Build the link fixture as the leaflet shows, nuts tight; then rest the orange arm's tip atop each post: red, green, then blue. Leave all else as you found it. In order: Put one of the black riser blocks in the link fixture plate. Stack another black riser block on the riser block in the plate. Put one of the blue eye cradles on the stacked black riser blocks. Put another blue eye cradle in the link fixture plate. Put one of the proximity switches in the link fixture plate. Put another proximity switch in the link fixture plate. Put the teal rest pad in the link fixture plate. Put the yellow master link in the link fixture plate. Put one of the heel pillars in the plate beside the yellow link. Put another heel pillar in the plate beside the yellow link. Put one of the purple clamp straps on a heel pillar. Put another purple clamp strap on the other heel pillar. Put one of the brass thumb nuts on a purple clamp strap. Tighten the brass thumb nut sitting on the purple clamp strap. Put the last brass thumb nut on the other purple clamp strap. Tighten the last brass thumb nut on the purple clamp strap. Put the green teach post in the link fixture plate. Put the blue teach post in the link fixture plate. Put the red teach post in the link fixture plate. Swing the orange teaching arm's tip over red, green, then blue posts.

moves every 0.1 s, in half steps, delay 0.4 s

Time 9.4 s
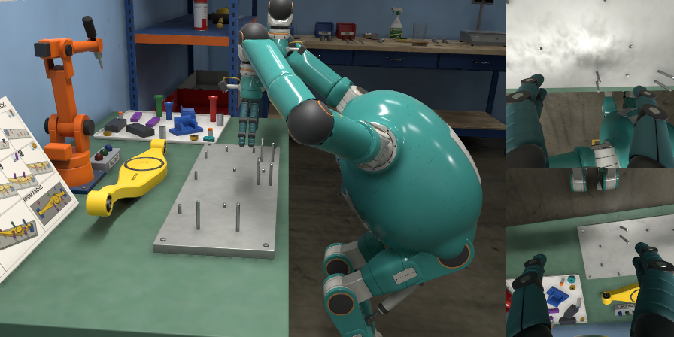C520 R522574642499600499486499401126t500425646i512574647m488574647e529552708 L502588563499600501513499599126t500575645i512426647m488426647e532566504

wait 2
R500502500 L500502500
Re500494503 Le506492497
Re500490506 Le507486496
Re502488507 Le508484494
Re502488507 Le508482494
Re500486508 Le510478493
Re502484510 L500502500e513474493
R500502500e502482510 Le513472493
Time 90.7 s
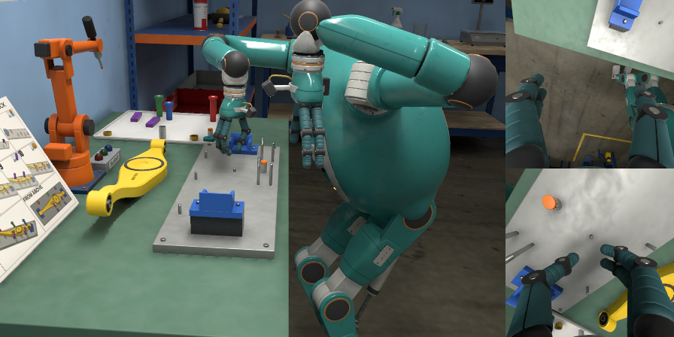C520 R489609594497600497429496430031t500475645i512524646m488523646e474550669 L525572482500600501485499599126t500575645i512426647m488426647e595538472

B502526472
B502523475
B501521478
B501518482
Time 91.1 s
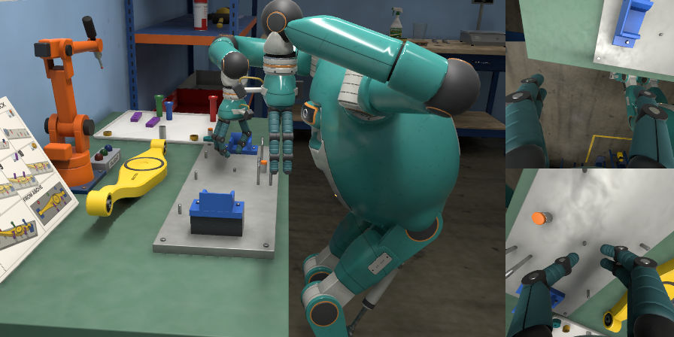C520 R489609590497600497422496438031t500475645i512524646m488523646e481550666 L512572474500600501496499600126t500575645i512426647m488426647e580538457

B501514485
B501511489
B501508492
B500504495
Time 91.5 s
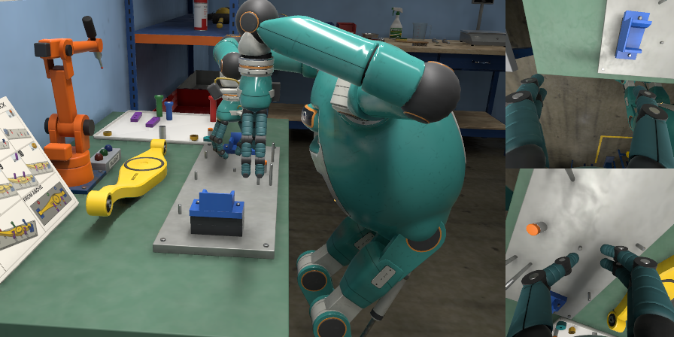C520 R488609586497600498417496445031t500475645i512524646m488523646e488550663 L501572469500600500505500600126t500575645i512426647m488426647e567538445

hold
hold
hold
hold
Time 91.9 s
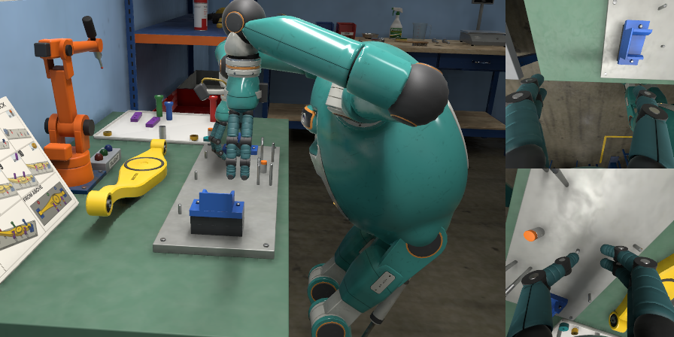C520 R488609585497600498415496447031t500475645i512524646m488523646e489550662 L497572467500600501508499600126t500575645i512426647m488426647e563538443

hold
hold
hold
R497498514500506500500
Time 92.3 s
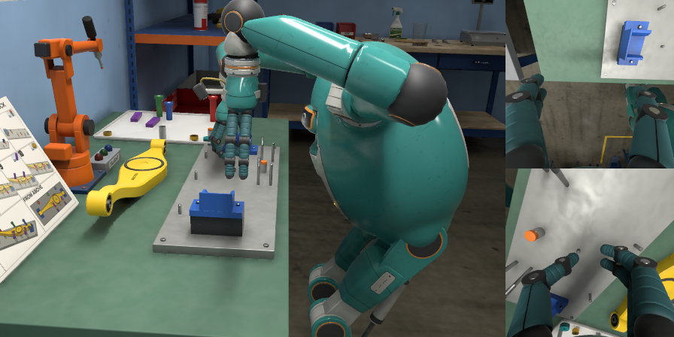C520 R488609585497600498415496447031t500475645i512524646m488523646e489550662 L497572468500600500508500600126t500575645i512426647m488426647e563538442

R492498534500516500500
R487496565500530500500
R482492594501540499500
R478490612501550499500
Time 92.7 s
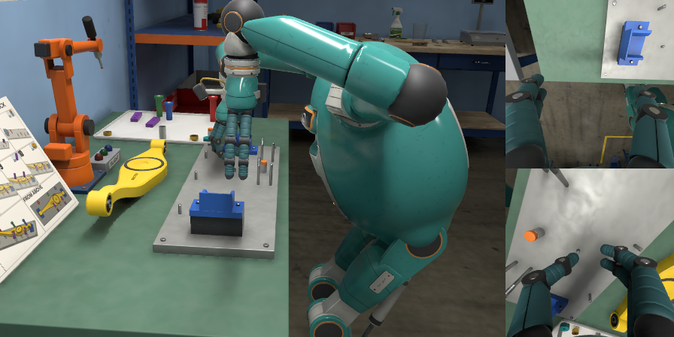C520 R488609586497600498415496448031t500475645i512524646m488523646e489550662 L497572467500600501508499600126t500575645i512426647m488426647e563538442

R474490622501556499500
R473490626501556499500e573482595
R474490625501556499500e578478586
R476490626500556497500
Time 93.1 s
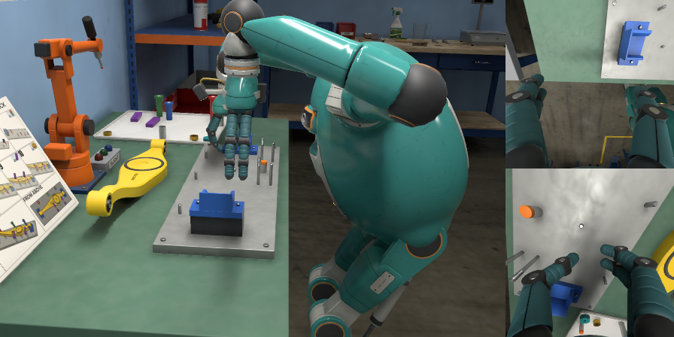C520 R484608602497600499404497471031t500475645i512524646m488523646e495549674 L497572467500600501508499600126t500575645i512426647m488426647e563538442

R476492626501556499500
R476496626501556499500
R473498626501558499500
R474500628501558499500
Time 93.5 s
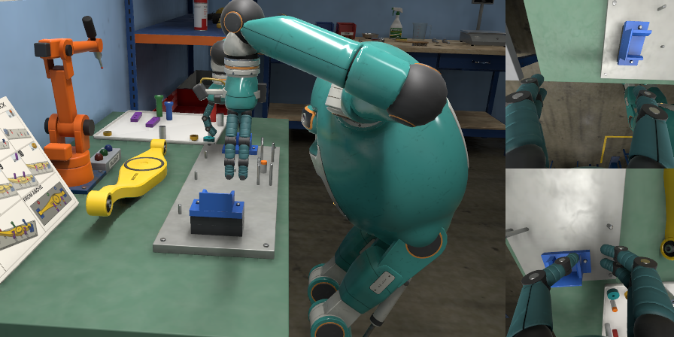C520 R479605630498600500401498514031t500475645i512524646m488523646e511545695 L497572467500600501508499600126t500575645i512426647m488426647e563538442

R477504625500556500500
R477504616500552500500e540490516
R479504602501546499500e527488509
R486502575503534500500e514496505
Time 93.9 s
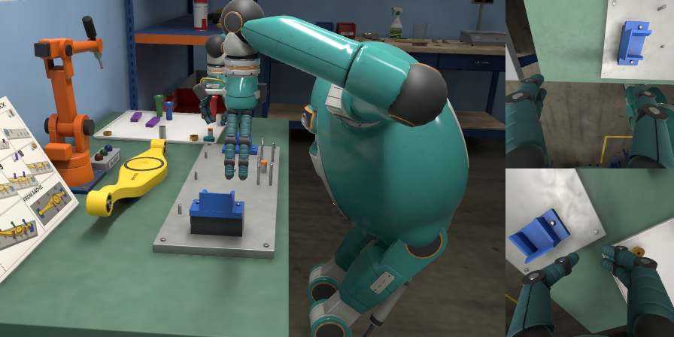C520 R473604658499600500417499555031t500475645i512524646m488523646e527543708 L497572467500600501508499600126t500575645i512426647m488426647e563538442

R491502544501520501500
R495502520
R499500504
hold
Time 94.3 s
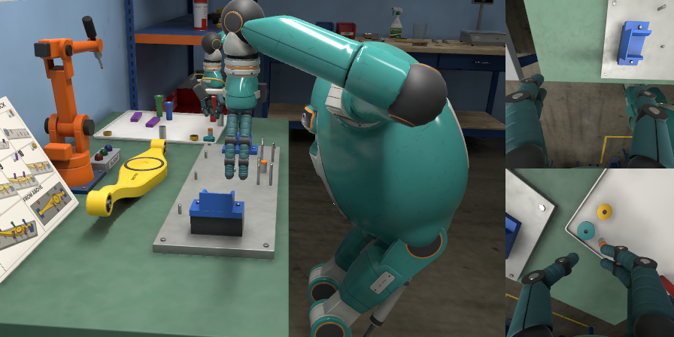C520 R469605683500600500443500582031t500475645i512524646m488523646e537541712 L497572467500600501508499600126t500575645i512426647m488426647e563538442

hold
hold
R497518500
R494536500
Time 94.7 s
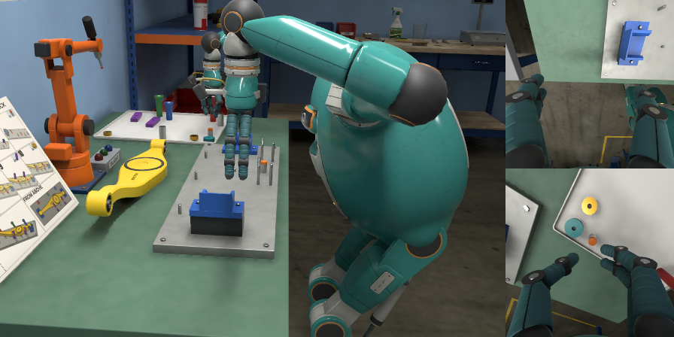C520 R468605687500600500448500585031t500475645i512524646m488523646e538542712 L497572467500600501508499600126t500575645i512426647m488426647e563538442

R494554500
R496562501
R496552501
R499532501
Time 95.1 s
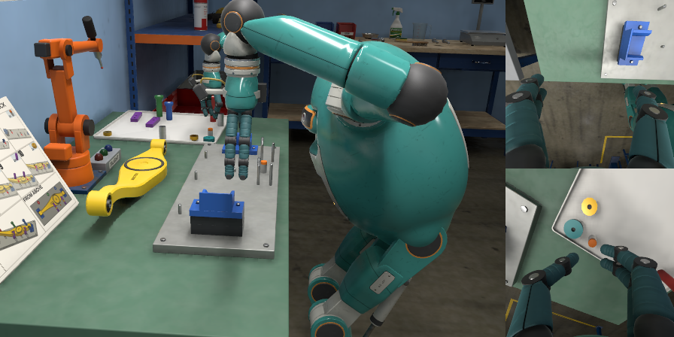C520 R467608687500600500447500585031t500475645i512524646m488523646e538542712 L497572467500600501508499600126t500575645i512426647m488426647e563538442

R500516500
R501508499
hold
R500500500
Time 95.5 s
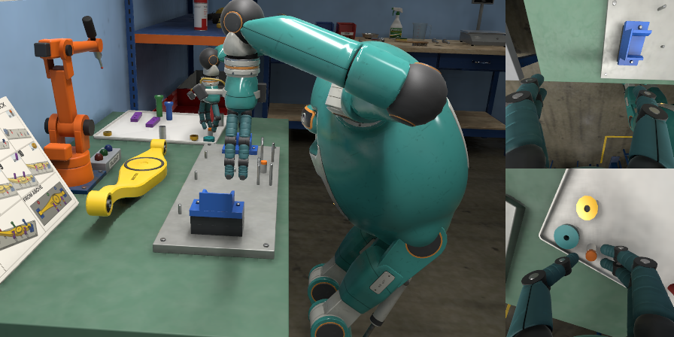C520 R466620687500600500447500585031t500475645i512524646m488523646e535546712 L497572467500600500508500600126t500575645i512426647m488426647e563538442

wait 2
R500500500t500504500i500495500m500496500
hold
R500502500i500495500m500496500
Rt500504500i500495500m500496500
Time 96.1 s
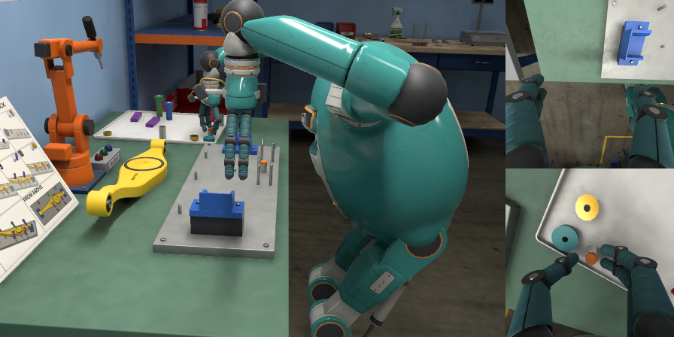C520 R466621687500600500447500585031t500475645i512524646m488523646e535547712 L497572467500600501508499600126t500575645i512426647m488426647e563538442

Ri500495500m500496500
Rt500504500i500495500m500496500
Rt500504500i500495500m500496500
Ri500495500m500496500
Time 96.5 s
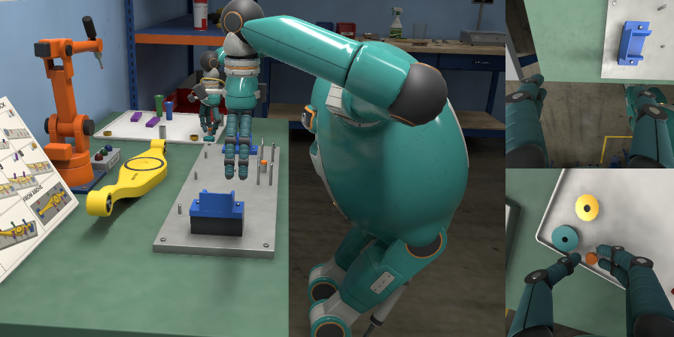C520 R466621687500600500447500585023t500479645i512519647m488519646e535547712 L497572467500600501508499600126t500575645i512426647m488426647e563538442

Rt500504500i500496500m500496500
Rt500504501i500499500m500496501
Rt500502499i500497498m500499499
Rt500507496i500492496m500494497
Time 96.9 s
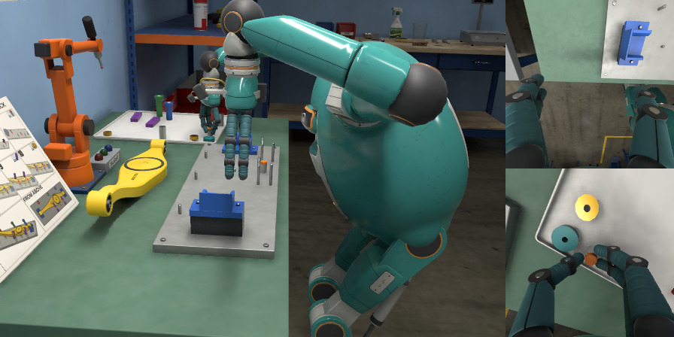C520 R466621687500600500447500585013t500484645i512513647m488515646e535547712 L497572467500600501508499600126t500575645i512426647m488426647e563538442

Rt500512494i500488495m500490495
Rt500509496i500492497m500493497
Rt500509497
hold
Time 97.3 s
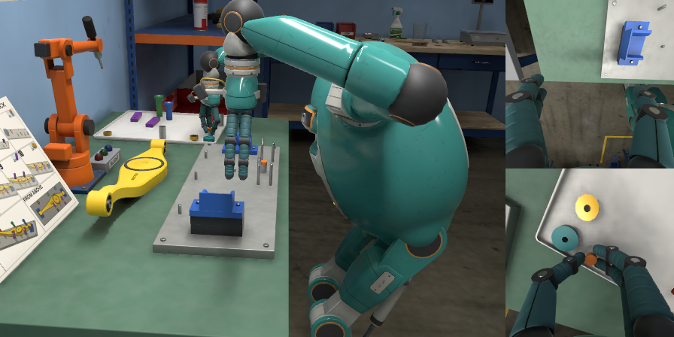C520 R466621687500600500447500585010t500485646i512512647m488513647e535547712 L497572467500600501508499600126t500575645i512426647m488426647e563538442

hold
Rt500509496
hold
R501500501
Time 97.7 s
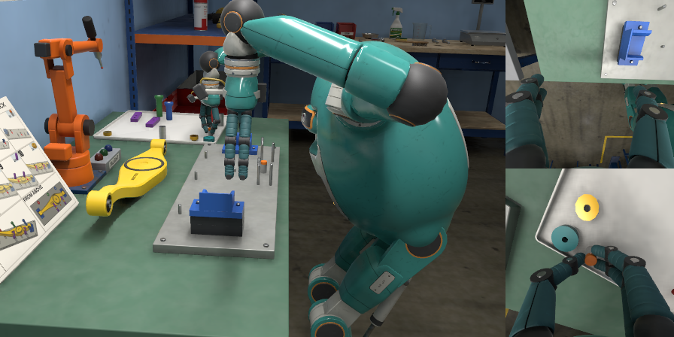C520 R466621687500600500447500585008t500486645i512510646m488512646e535547712 L497572467500600501508499600126t500575645i512426647m488426647e563538442

hold
hold
hold
R500484497
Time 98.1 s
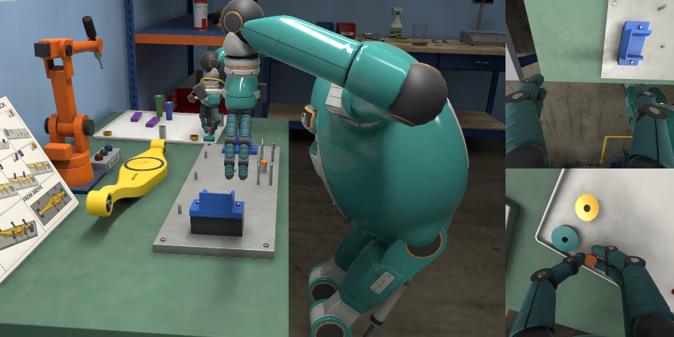C520 R466621687500600500447500585008t500486645i512510646m488512646e535547712 L497572467500600501508499600126t500575645i512426647m488426647e563538442

R500466492500498500500
R504454467500490500500
R509450436500480500500
R512464404500470500500e473490488
R515478378499462499500e456496480
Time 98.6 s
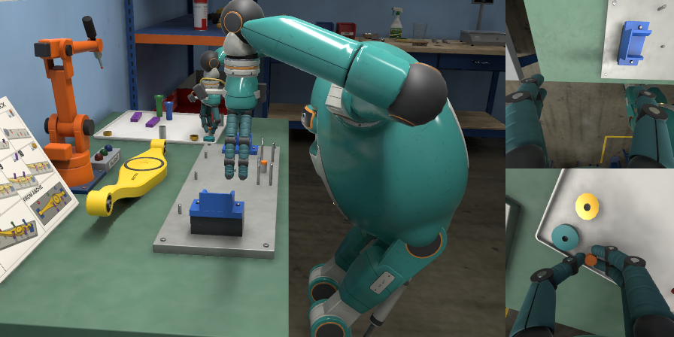C520 R467620687500600500447500585008t500486644i512510646m488512646e536547712 L497572467500600500508500600126t500575645i512426647m488426647e563538442

R516486368499458499500e443502470
R516490368500458500500e434506462
R517486367500458500500t500510496m500493497
R519490365499456499500
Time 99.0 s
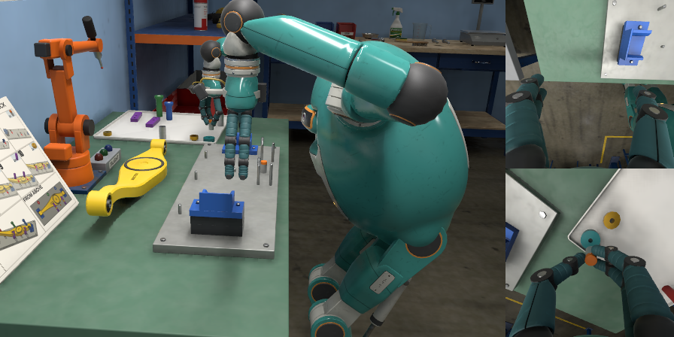C520 R468611673499600500436499577008t500486644i512510646m488512646e533544711 L497572467500600500508500600126t500575645i512426647m488426647e563537442

R517490367499456499500
R516492368499458499500
R517496367500458500500e425504411
R519502365500458500500e429504398
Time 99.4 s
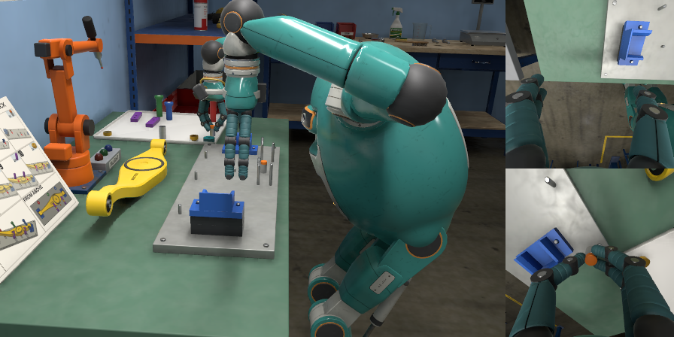C520 R472608644499600500415499552008t500486644i512510646m488512646e519545702 L497572467500600500508500600126t500575645i512426647m488426647e563538442

R519504365499458499500e437506392
R519506368497458500500
R520506369499458501500t500511495i500491497m500492497
R520504367499456501500t500512495m500491497
